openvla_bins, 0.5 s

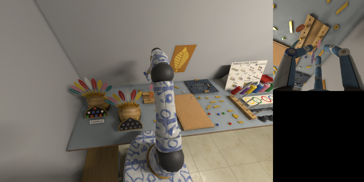R 138 -97 829, -1 67 74, -11 -74 67, 34, tips 0 -26 147, 21 12 147, -22 12 147. Base. Camera 1610, 0 -67 -74

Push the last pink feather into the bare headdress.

132 126 143 128 129 127 61 128 128 128 128 128 128 128 128 128 128 128 128
